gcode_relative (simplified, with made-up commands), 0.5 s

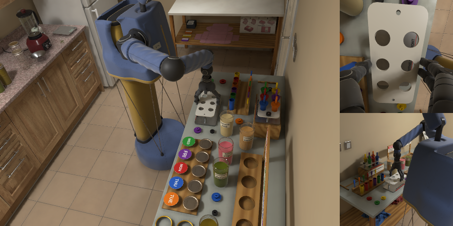R 548 -103 100, -1 -2 -100, -97 -26 1, 119, tips 0 -74 177, 15 67 179, -15 67 178. Base. Camera 1220 -1432 1397, -44 59 -68, 85 51 -11

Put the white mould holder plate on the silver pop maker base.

G91 G1 X1.5 Y3.6 Z-5.4 A0.0 B0.0 C0.0 S104.3
